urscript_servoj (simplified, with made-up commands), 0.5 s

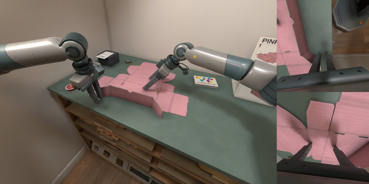R joints 91 20 -87 83 -79 60 -19, 696 77 19, 11 57 -81, -98 19 0, 94. L joints 101 60 -88 127 96 -93 -33, 494 292 34, 11 -2 -99, -98 19 -11, 19. Torso joints 548. Base. Head 12 40. Camera 136 18 423, 75 16 -65, 21 -98 0
right: servoj([1.5816, 0.3465, -1.5119, 1.4452, -1.3812, 1.0399, -0.3302])
right: rq_move(68)
left: servoj([1.7603, 1.0447, -1.5314, 2.2167, 1.6748, -1.6169, -0.5836])
left: rq_move(216)
set_torso([0.548])
set_base([0.000, 0.000, 0.0000])
set_head([0.2114, 0.7002])

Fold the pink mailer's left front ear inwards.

right: servoj([1.5705, 0.3377, -1.5240, 1.4419, -1.3917, 1.0363, -0.3311])
right: rq_move(66)
left: servoj([1.7316, 0.9982, -1.5285, 1.9860, 1.6463, -1.6314, -0.7675])
left: rq_move(155)
set_base([0.000, 0.000, -0.0002])
